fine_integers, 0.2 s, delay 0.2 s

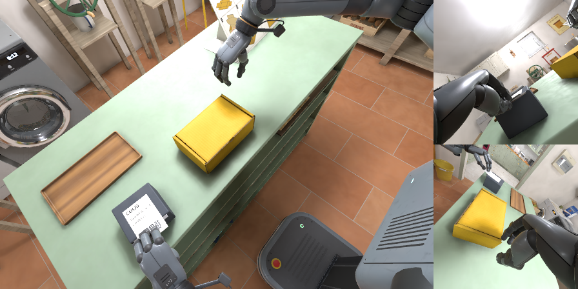R 633 -149 138, -2 -1 -100, 29 96 -1, 30, tips 17 24 124, 26 70 125, 6 70 125, -15 70 121. L 479 337 85, 76 -10 -64, -63 8 -77, 0, tips 17 -40 124, 24 -55 125, 6 -56 126, -13 -53 121. Base. Camera 289 252 646, 38 -31 -87, -74 -67 -8
63346,-14902,13786,-4517,-30912,149,2998,1693,2359,12354,2560,6985,12470,560,7028,12453,-1470,7050,12056,47882,33658,8488,-15981,18260,-8588,0,1655,-4003,12365,2419,-5491,12458,560,-5620,12579,-1312,-5321,12109,0,0,0

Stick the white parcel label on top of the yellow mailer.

63421,-14870,13753,-4516,-30905,157,2991,1699,2332,12358,2574,6932,12480,560,7023,12457,-1505,7041,12060,47709,33700,9920,-16073,18315,-8577,0,1773,-5249,11959,2323,-4817,12222,560,-4932,12273,-1313,-5031,12009,10,0,-7
